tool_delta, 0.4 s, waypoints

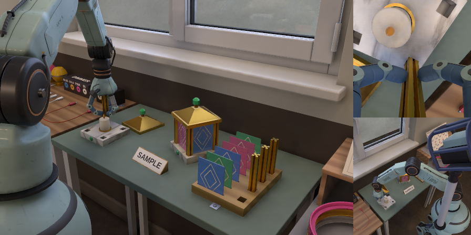R -266 494 1143, -1 100 1, -75 -1 66, 16, tips 0 -15 131, 15 8 132, -14 7 132. Base. Camera 547, 0 41 91, 100 1 0

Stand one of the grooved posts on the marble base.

R500500507500500500485t500503498i490498494m511496492 B500500500
